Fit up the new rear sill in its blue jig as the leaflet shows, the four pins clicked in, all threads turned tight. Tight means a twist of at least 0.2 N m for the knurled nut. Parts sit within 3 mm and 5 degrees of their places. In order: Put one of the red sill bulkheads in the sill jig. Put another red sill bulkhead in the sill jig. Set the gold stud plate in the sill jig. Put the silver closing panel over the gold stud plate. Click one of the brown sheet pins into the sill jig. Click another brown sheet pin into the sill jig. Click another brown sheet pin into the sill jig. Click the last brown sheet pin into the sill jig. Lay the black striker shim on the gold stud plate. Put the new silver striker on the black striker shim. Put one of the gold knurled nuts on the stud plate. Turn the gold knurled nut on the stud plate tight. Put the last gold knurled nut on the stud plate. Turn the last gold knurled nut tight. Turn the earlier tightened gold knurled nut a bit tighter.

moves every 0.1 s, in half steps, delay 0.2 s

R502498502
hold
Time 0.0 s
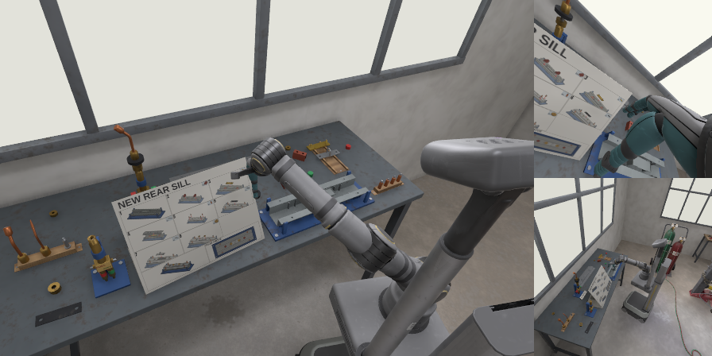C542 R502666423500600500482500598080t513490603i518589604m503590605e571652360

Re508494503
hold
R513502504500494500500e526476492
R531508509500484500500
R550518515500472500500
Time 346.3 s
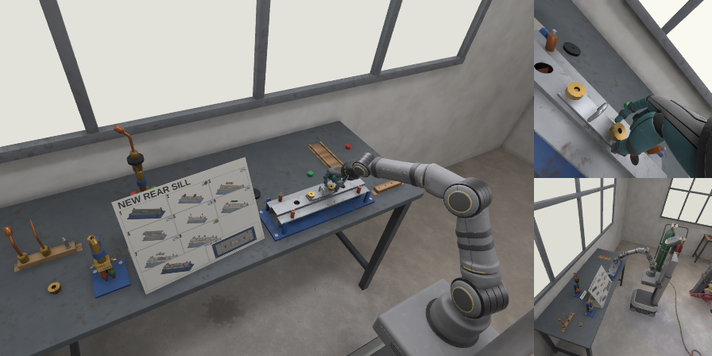C542 R577716475500600500454500589013t502522605i524557606m506538559e638643395

Rt508510499i494490498
Rt508507500i495493498
Rt509506499
Rt509506499i495494498
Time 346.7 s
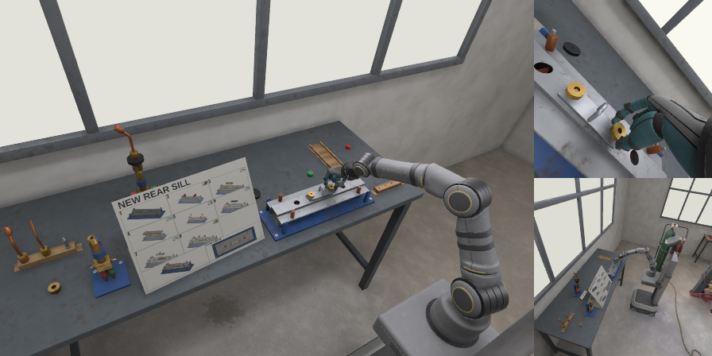C542 R577716475500600500455500589004t501528605i525551605m506538559e638643395

Rt510506498i495494497
Rt510507498i494493497
Rt511508498i494493497
Rt510509497i494492497
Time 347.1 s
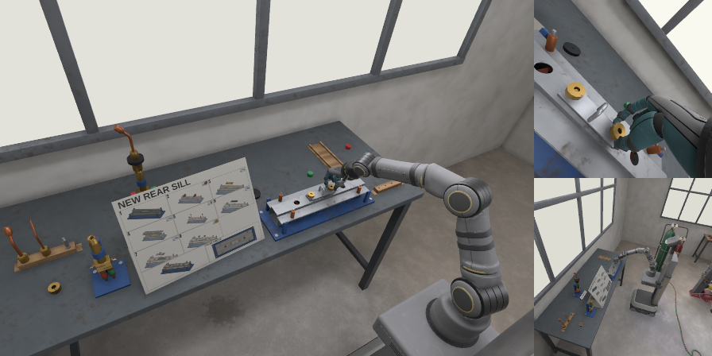C542 R577715475500600500454500589006t503526605i522553606m506538559e638643395

Rt510510497
hold
Rt503499500i498501500
Rt502496500i499504500
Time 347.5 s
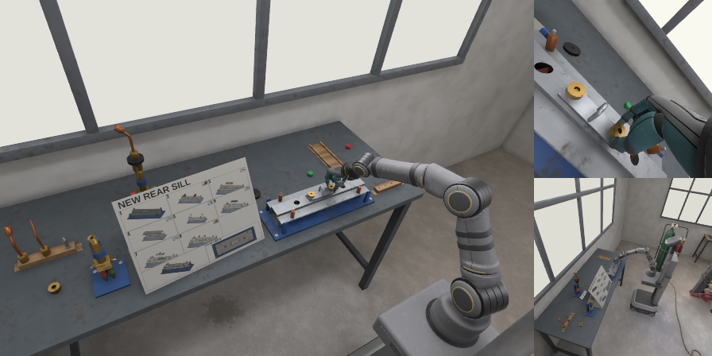C542 R577716475500600500454500589011t511523605i514556605m506538559e638643395

Rt500496500i500504500
Rt495498500i505502500
Rt489502500i511499500
Rt486505500i513495500
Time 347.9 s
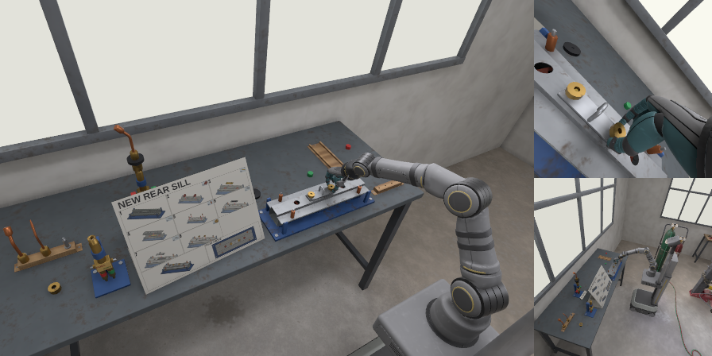C542 R577716475500600500454500589015t514520605i512559605m506538559e638643395

Rt489507500i510493500
Rt497508499i504492499
Rt504511499i497491498
Rt508511499i494490498
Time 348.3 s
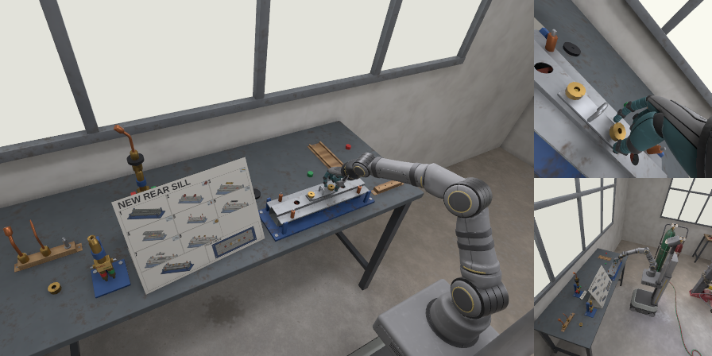C542 R577716475500600500454500589011t500523605i526556606m506538559e638643395

Rt509507499
Ri496493498
Rt509506499i496493498
Rt509507498i495493497
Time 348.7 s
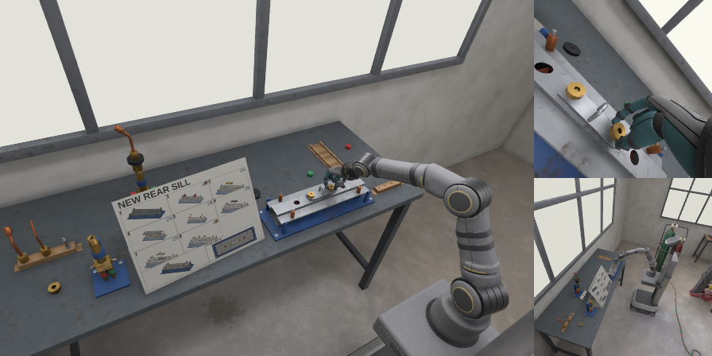C542 R577716475500600500455500589004t501528605i524551606m506538559e638643395

R500500500t510507498i494494497
Rt511508498i494493497
Rt511508498i494492497
Rt510510497i495492497
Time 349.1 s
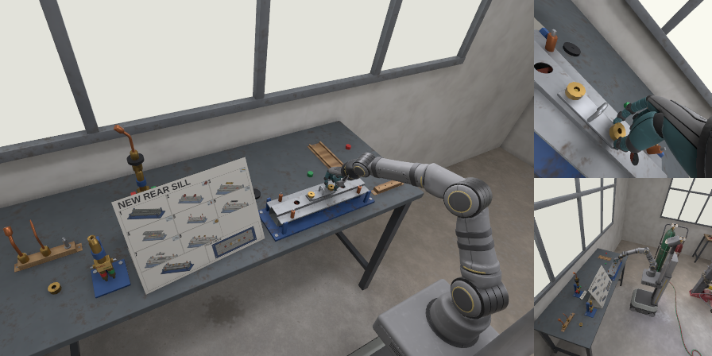C542 R577716475500600500454500589007t504526605i521553606m506538559e638643395

Rt509510497
Rt505500500i497501500
Rt503497500i498503500
Rt501496500i499504500
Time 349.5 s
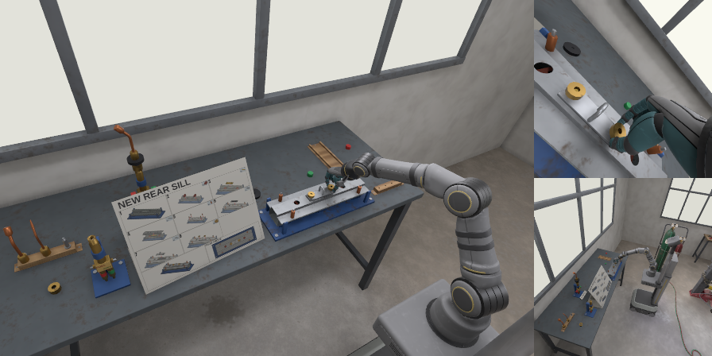C542 R577716475500600500454500589011t511523605i514556605m506538559e638643395

Rt497497500i503503500
Rt491500500i508500500
Rt487504500i513496500
Rt487507500i512494500
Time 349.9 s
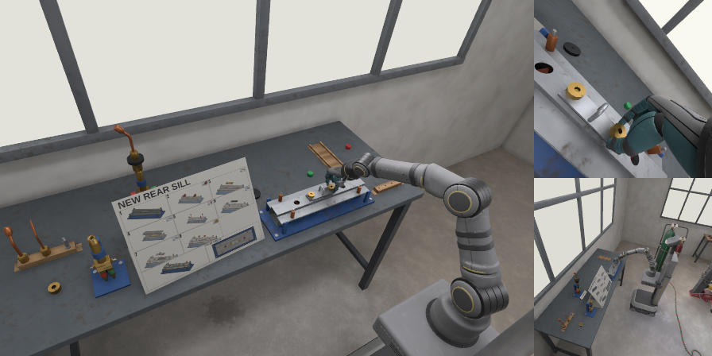C542 R577716475500600500454500589016t513520605i513560605m506538559e638643395

Rt494508499i507493499
Rt501510499i499491499
Rt507511499i495489498
Rt509507499i494492498
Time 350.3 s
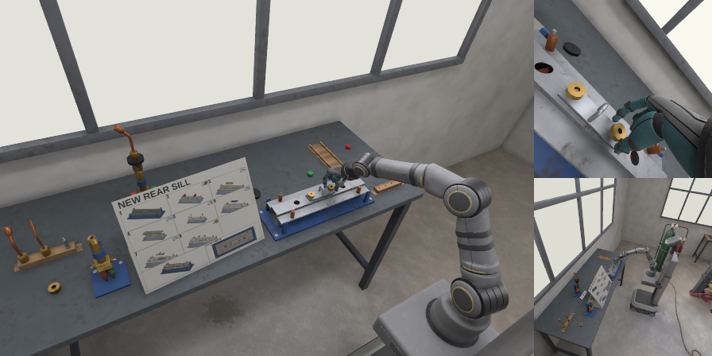C542 R577716475500600500454500589009t499525605i527555605m506538559e638643395

hold
Rt509506499
Rt509507499i495494498
Rt510507498
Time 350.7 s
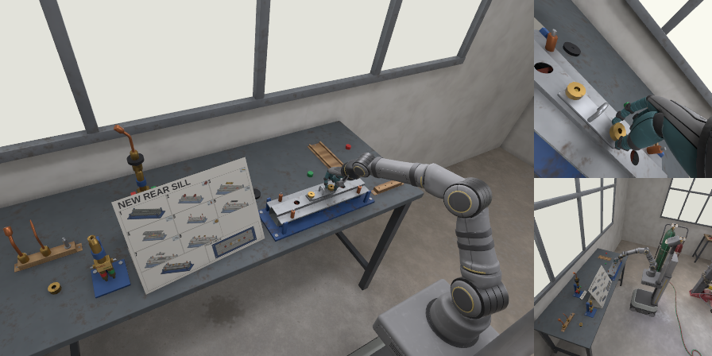C542 R577716475500600500455500589004t502527605i524551605m506538559e638643395

Rt510507498i494494497
Rt511508497i494493497
Rt510509497
Rt509510497i496491497
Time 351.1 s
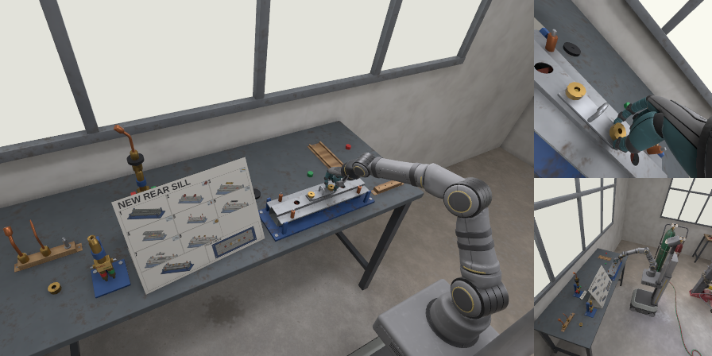C542 R577716475500600500454500589008t505525605i520554606m506538559e638643395

Rt505501500i497500500
Rt504499500i498502500
Rt502497500i499504500
Rt499497500i501503500
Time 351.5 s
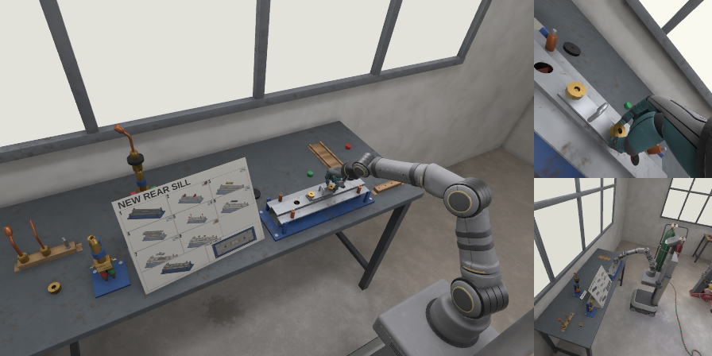C542 R577716475500600500454500589011t512523605i513556605m506538559e638643395

Rt493499500i506501500
Rt488502500i511498500
Rt487506500i513495500
Rt491507500i509494500
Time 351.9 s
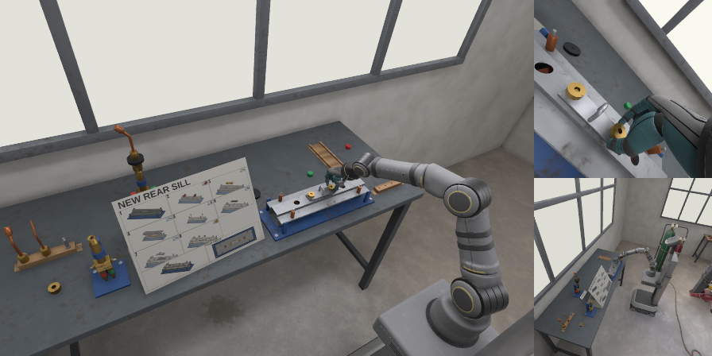C542 R577716475500600500454500589016t512520605i514560606m506538559e638643395

Rt498508499i502492499
Rt505510499i496490498
Rt508511499i494489498
Rt509507499i496493498
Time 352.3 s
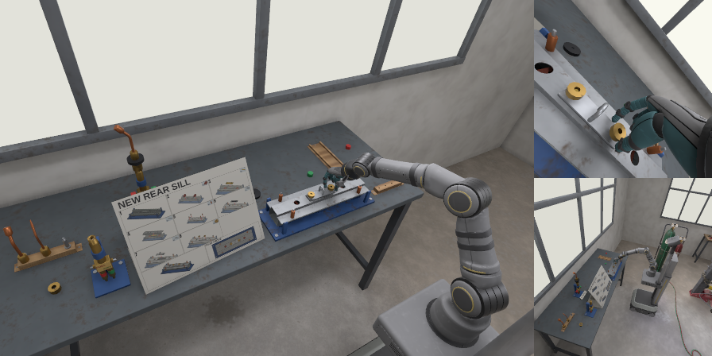C542 R577716475500600500454500589007t499526605i527554606m506538559e638643395

Ri496493498
Rt509506499i495494498
Rt509507498i494494497
Rt510507498i494494497
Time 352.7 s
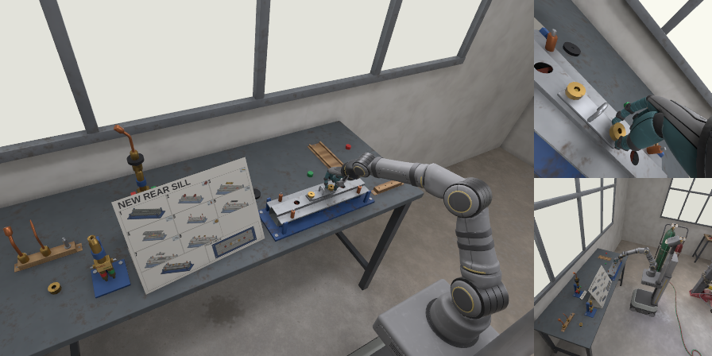C542 R577716475500600500454500589004t502527605i524551606m506538559e638643395

Rt511508498i495493497
R502500501t511509497i495492497
Rt510510497i496491497
hold
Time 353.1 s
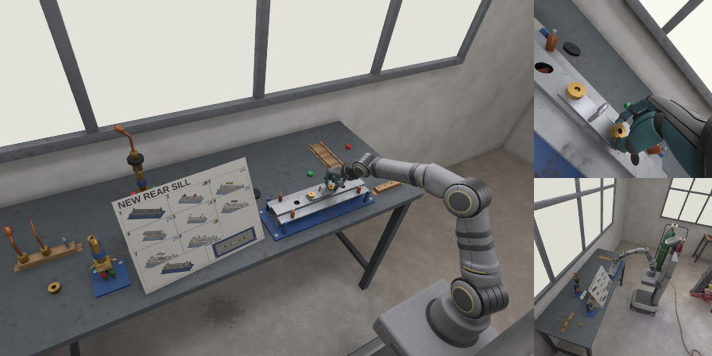C542 R577716475500600500454500589009t507524605i518555606m506538559e638643395

Rt504500500i497501500
Rt502497500i498504500
Rt501497500i499504500
Rt496498500i504503500
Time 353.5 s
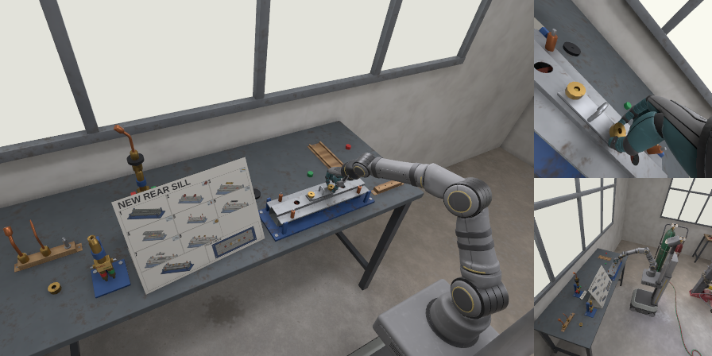C542 R577716475500600500454500589012t512522605i513557606m506538559e638644395

Rt491501500i510500500
Rt487504500i513496500
Rt488506500i511494500
Rt495508499i505492499
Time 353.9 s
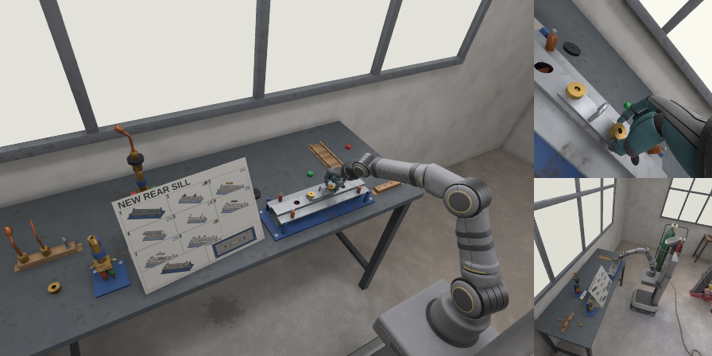C542 R577716475500600500454500589015t507521605i519560606m506538559e638643395

Rt502510499i498491498
Rt508511499i495489498
Rt509507500i495492499
hold
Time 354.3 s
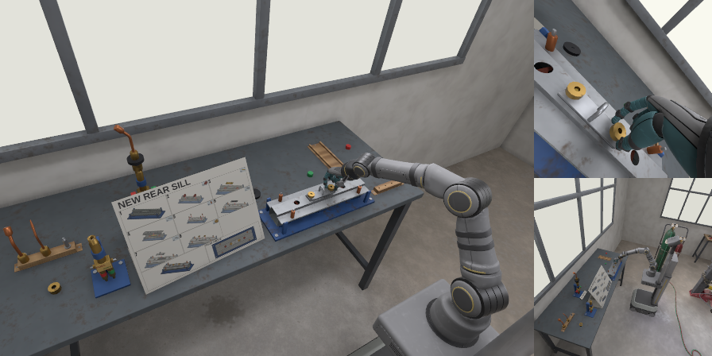C542 R577716475500600500455500589004t500528605i525551605m506538559e638643395

Rt508506499i495494498
Rt509507498i495494497
Rt510507498i494494497
Rt511507498i494493497
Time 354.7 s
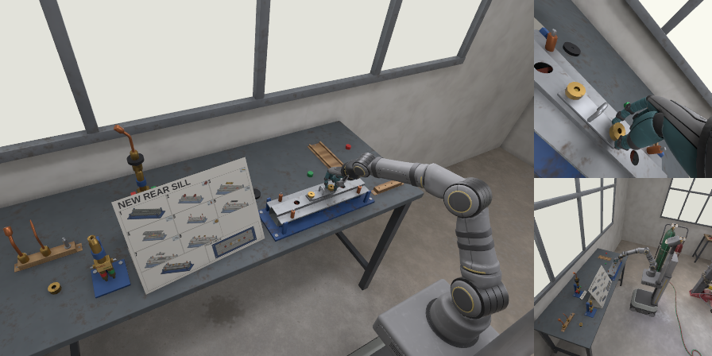C542 R577716475500600500454500589005t502527605i523552606m506538559e638643395

Rt511508497i494493497
Rt510509497i495492497
Rt509510497
Rt505501500i497500500
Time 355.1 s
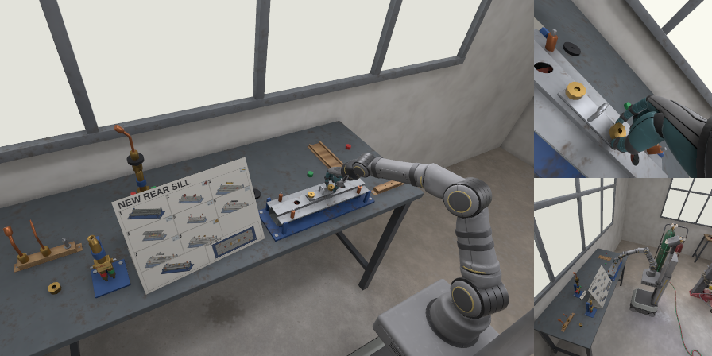C542 R577716475500600500454500589010t508524605i516555606m506538559e638643395

Rt503498500i498503500
Rt502496500i499504500
Rt498497500i502503500
Rt492499500i507501500
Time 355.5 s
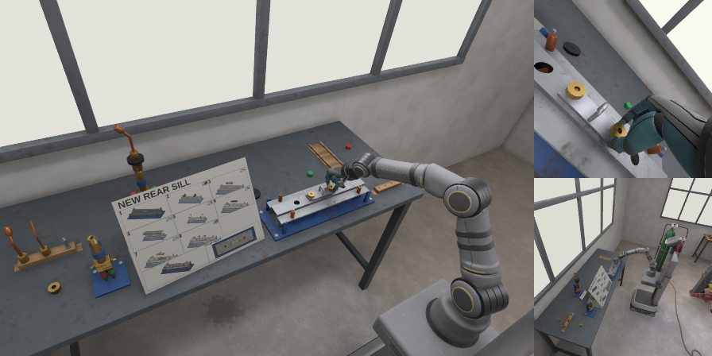C542 R577716475500600500454500589013t513522605i513558606m506538559e638643395

Rt487503500i512497500
Rt487506500i513494500
Rt492508500i508493500
Rt500509499i501492499
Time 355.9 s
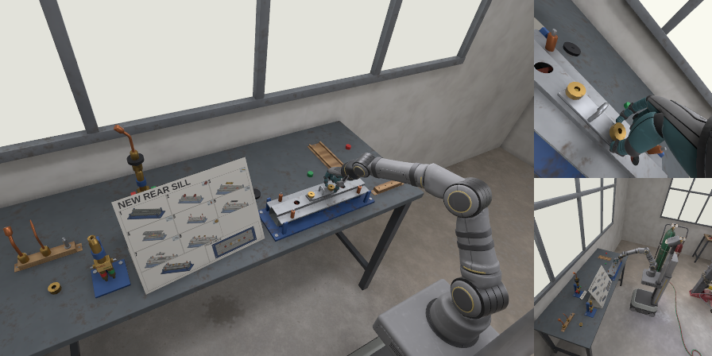C542 R577716475500600500454500589014t504521605i521558606m506538559e638643395

Rt506511499i495490498
Rt508511498i494490497
Rt508507499i495493498
Rt509506499
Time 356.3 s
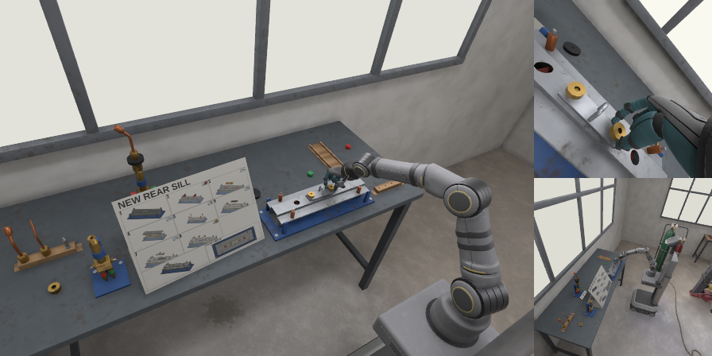C542 R577716475500600500455500589003t501528605i525551605m506538559e638643395

Rt509506499i495494498
Rt510506498i495494497
Rt510507498i494494497
Rt511508498i494493497
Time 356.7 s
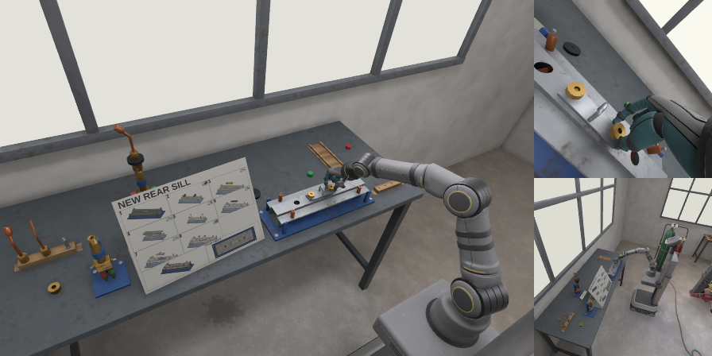C542 R577716475500600500454500589006t503527605i522552606m506538559e638643395

Rt510509498i494492498
Rt510510497
hold
Rt503499499i498501499
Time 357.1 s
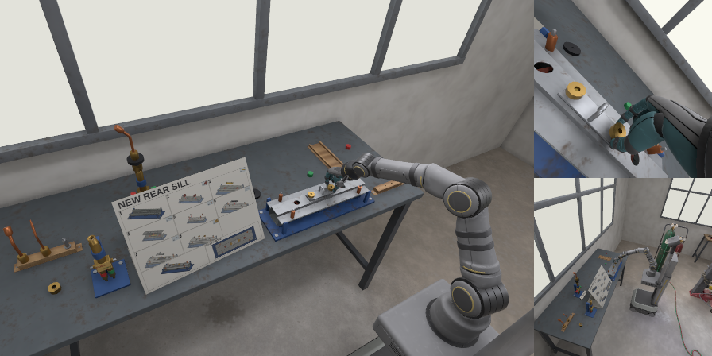C542 R577716475500600500454500589011t509523605i515556606m506538559e638644395

Rt502496500i499504500
Rt500496500i501504500
Rt495498500i505502500
Rt489502500i511499500
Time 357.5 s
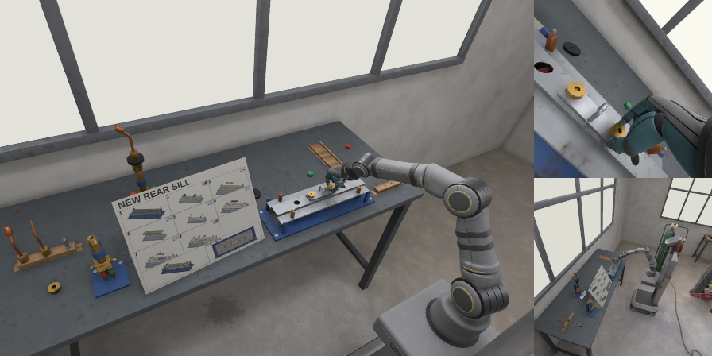C542 R577716475500600500454500589014t514521605i512558606m506538559e638643395

Rt486505500i513495500
Rt489507500i510494500
Rt496508500i503492499
Rt504510499i497490498
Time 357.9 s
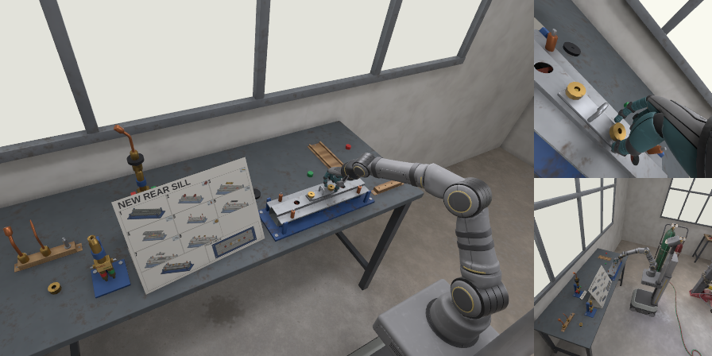C542 R577716475500600500454500589013t502522605i524557606m506538559e638643395

Rt508511498i494489497
Rt509507499i495493498
hold
Rt509507499i496494498
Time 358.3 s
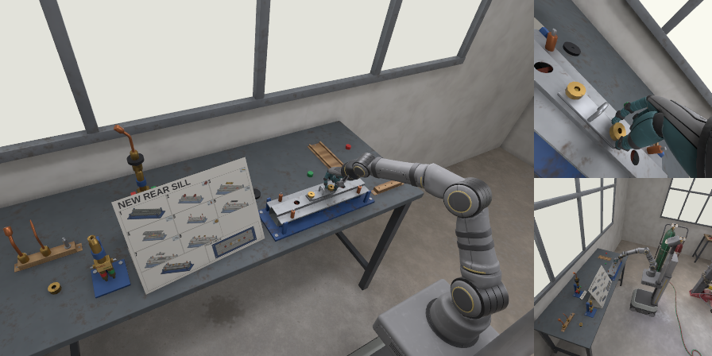C542 R577716475500600500455500589004t501528605i525551605m506538559e638643395

Rt510507499i495494498
Rt510507498i494494497
Rt511508498i494493498
Rt511509497i494492497
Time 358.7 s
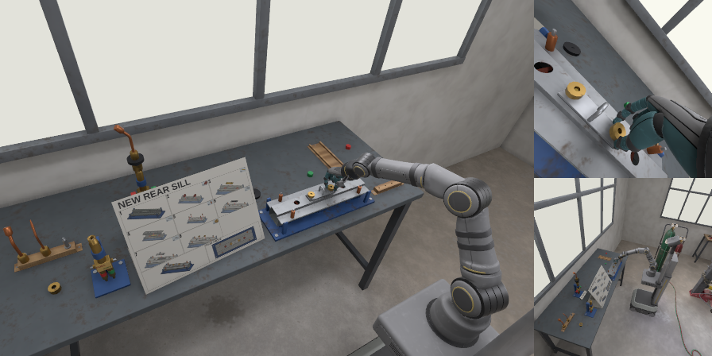C542 R577716475500600500454500589006t503526605i522553606m506538559e638644395

Rt510510497i495491497
hold
Rt504500500i497500500
Rt503498500i499503500
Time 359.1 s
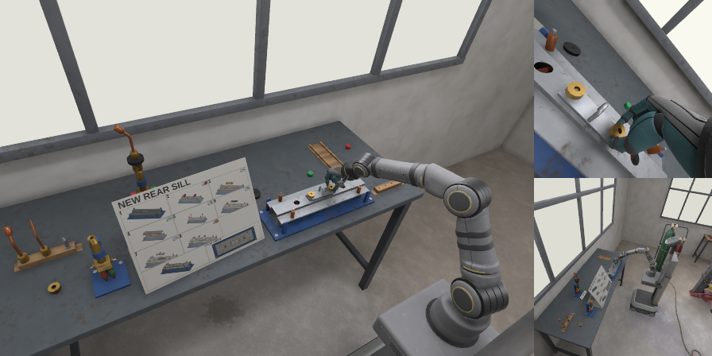C542 R577716475500600500454500589011t511523605i514556606m506538559e638644395

Rt502497500i500504500
Rt497498499i503503499
Rt491500500i508500500
Rt487504500i513497500
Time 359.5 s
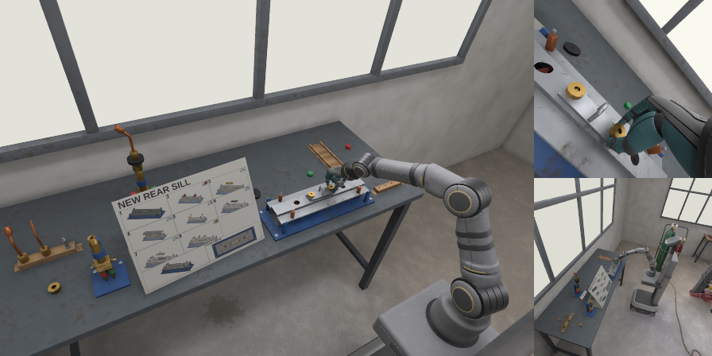C542 R577716475500600500454500589015t514521605i513559606m506538559e638643395

Rt487506500i512494500
Rt494507500i507493500
Rt501509499i499491499
Rt507511499i495489498
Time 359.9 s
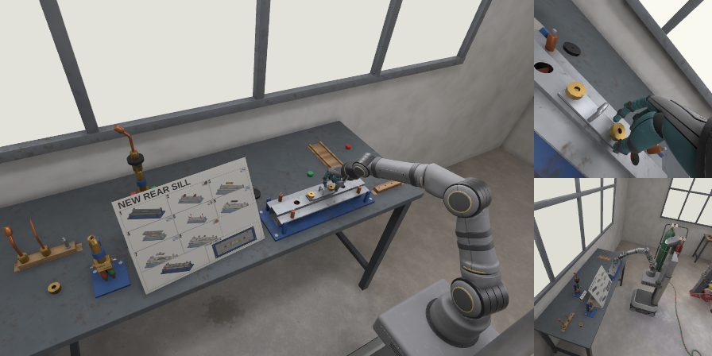C542 R577716475500600500454500589010t500524605i526556605m506538559e638643395

Rt509508499i494492498
hold
R500500500t508506499
Rt509507499i495494498
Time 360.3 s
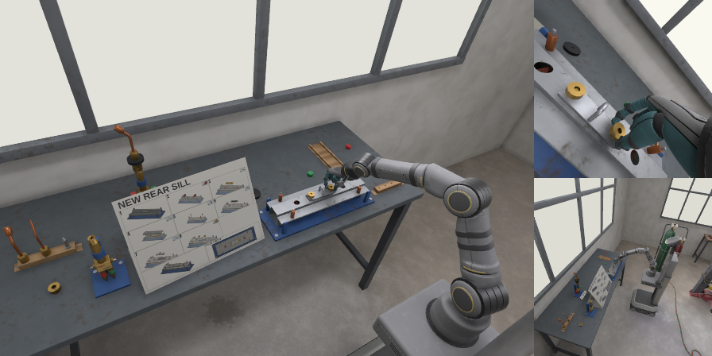C542 R577716475500600500455500589004t502528605i524551606m506538559e638643395

Rt510507498i494494497
Rt511507498i494494497
Rt511508497i494493497
Rt510509497i495492497
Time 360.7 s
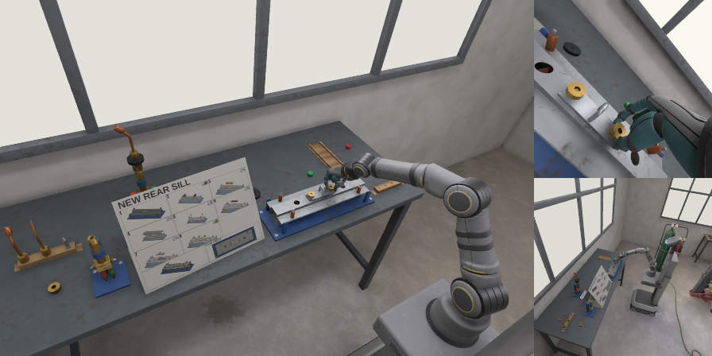C542 R577716475500600500454500589007t504526605i520554606m506538559e638643395

Rt509510497
Rt505501500i497500500
Rt503499500i498502500
Rt502496500i498504500
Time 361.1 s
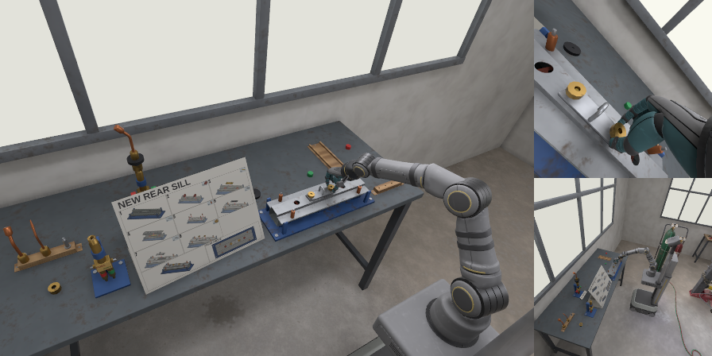C542 R577716475500600500454500589011t511523605i514556605m506538559e638644395

Rt499497500i501503500
Rt494499500i507501500
Rt489502500i512498500
Rt487506500i513495500
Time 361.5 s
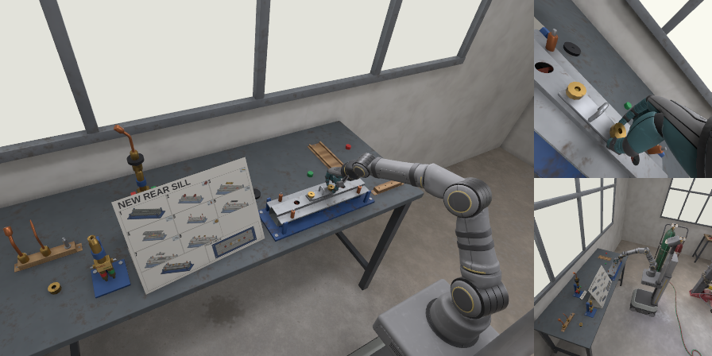C542 R577716475500600500454500589016t513520605i513560606m506538559e638643395

Rt491507500i509493500
Rt498509499i502492499
Rt505511499i496490498
Rt508511498i494489497
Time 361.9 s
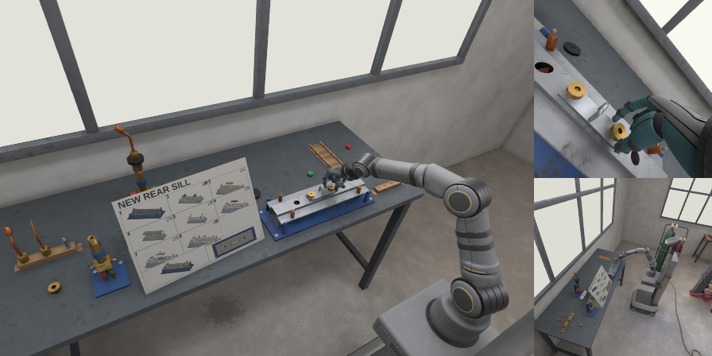C542 R577716475500600500454500589009t499525605i527555606m506538559e638643395

Rt508507499i495493498
Rt508506499
Rt509506499i495494498
Rt510506499i495494498
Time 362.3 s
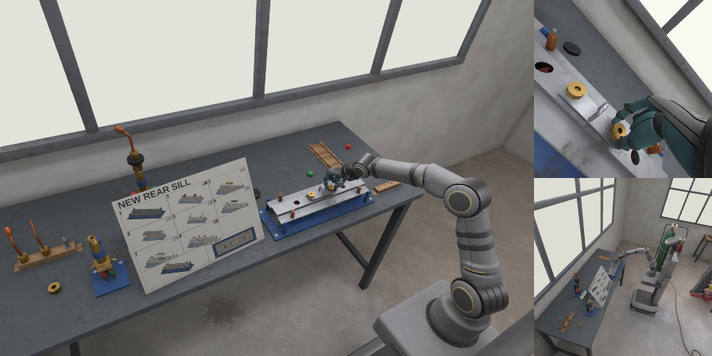C542 R577716475500600500455500589004t502528605i524551605m506538559e638643395

Rt510507498i494494497
Rt511508498i494493497
Rt510509497i494492497
Rt510510497
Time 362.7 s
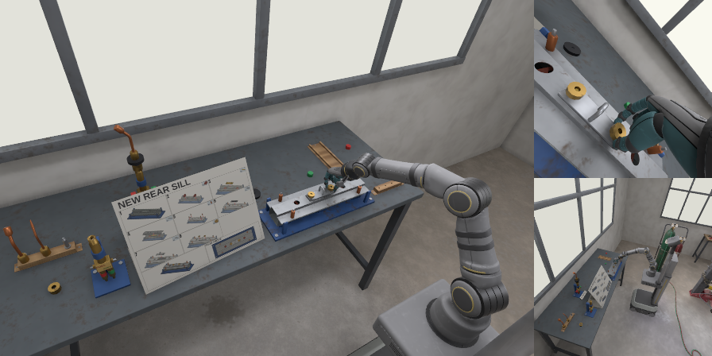C542 R577716475500600500454500589008t505525605i520554606m506538559e638644395

Ri497491497
Rt504500500i498501500
Rt502497500i498504500
Rt501496500i500504500
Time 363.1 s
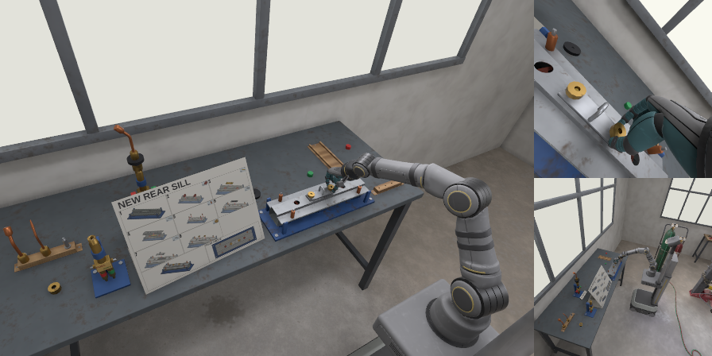C542 R577716475500600500454500589011t512523605i513556605m506538559e638644395

Rt496498500i504502500
Rt490501500i510499500
Rt486505500i513496500
Rt488506500i512494500
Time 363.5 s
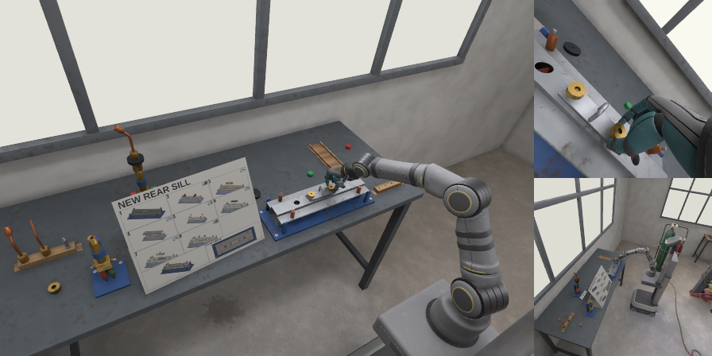C542 R577716475500600500454500589016t512520605i515560606m506538559e638643395

Rt495508499i505493499
Rt503510499i498491499
Rt508511499i494489498
Rt509507499i495492498
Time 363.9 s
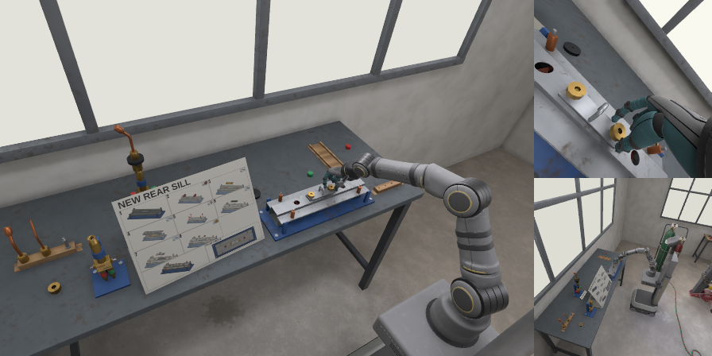C542 R577716475500600500454500589006t499526605i527553605m506538559e638643395

Ri495493498
Rt508506499
Rt509507499i495494498
Rt510507498i494494497
